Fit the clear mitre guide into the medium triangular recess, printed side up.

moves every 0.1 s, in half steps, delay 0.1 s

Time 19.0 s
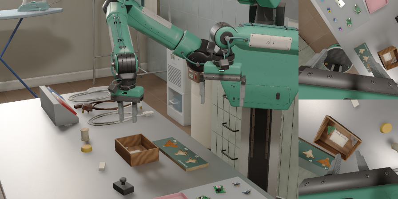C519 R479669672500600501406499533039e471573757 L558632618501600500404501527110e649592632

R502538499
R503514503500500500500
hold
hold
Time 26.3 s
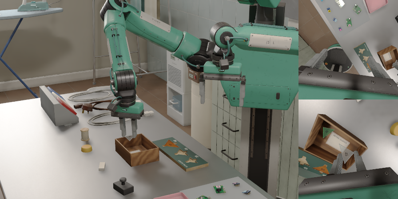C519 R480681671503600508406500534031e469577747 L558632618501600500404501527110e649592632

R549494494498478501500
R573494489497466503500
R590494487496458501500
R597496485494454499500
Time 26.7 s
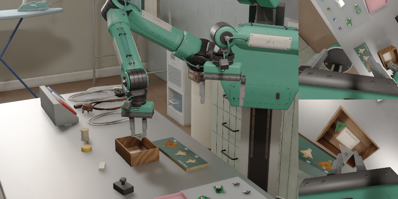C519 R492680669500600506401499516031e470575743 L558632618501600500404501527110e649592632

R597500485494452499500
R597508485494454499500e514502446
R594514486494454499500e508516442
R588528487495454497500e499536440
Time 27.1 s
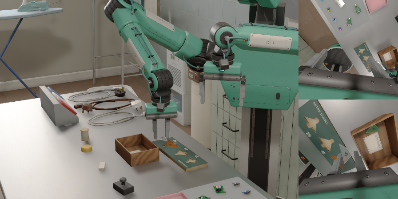C519 R512681666499600502402500481031e474573733 L558632619501600500404501527110e648592632

R577540488495456497500e495544437
R551542492497470497500e499536448
R524532496e502522468
R508518500498498500500
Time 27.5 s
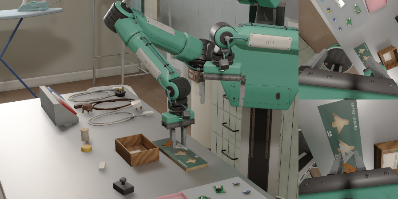C519 R525689663500600500410500456031e475579721 L558632618501600500404501527110e648591632

hold
hold
hold
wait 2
R502506499
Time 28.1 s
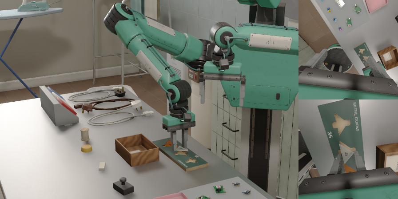C519 R526691663501600499410500456031e475581719 L558632618501600500404501527110e648592632

R503514495
R503514495
R502508499
R502504507
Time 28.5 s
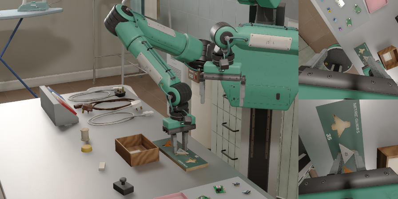C519 R526693662501600499410500456031e475582717 L558632618501600500404501527110e648592632

R502500509
R500498506
R501500502
hold
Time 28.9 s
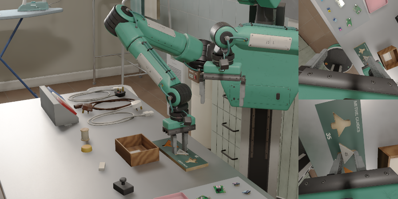C519 R526694663501600499410500456031e475582717 L558632619501600500404501527110e648592632

hold
R502500500500500500510
R502500500500500500508
hold
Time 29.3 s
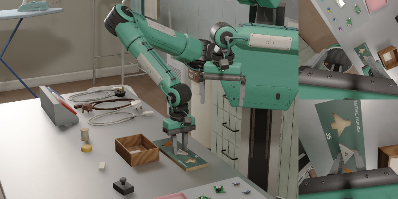C519 R526694663500600499410500456031e475582717 L558632619501600500404501527110e648592632

hold
R503498503
R503488503
R501472502500500500521
R502442500
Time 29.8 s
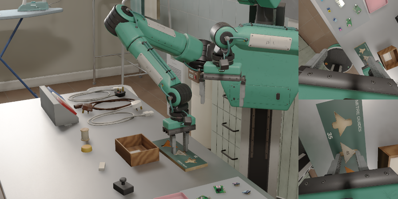C519 R526693663500600499410500456039e475582718 L558632618501600500404501527110e648592632

R502418500
R504408501
R503416503
R501446502
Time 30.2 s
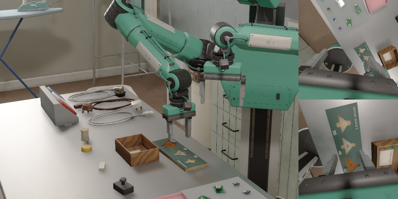C519 R526678663500600499410500456060e475576726 L558632619501600500404501527110e648592632

R502480500
hold
hold
hold
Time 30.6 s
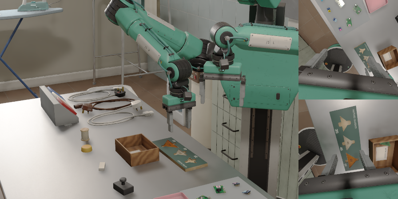C519 R526672663500600499410500456060e475574729 L558632618501600500404501527110e648592632

hold
hold
hold
hold
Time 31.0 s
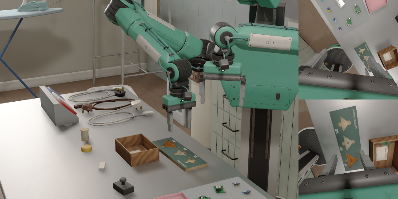C519 R526672663500600499410500456060e475574729 L558632619501600500404501527110e648592632

hold
hold
hold
hold
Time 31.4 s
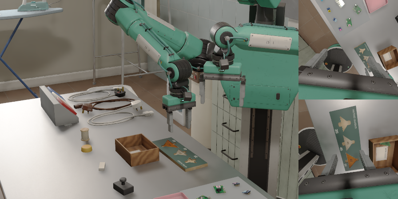C519 R526672663500600499410500456060e475574729 L558632618501600500404501527110e648592632

done
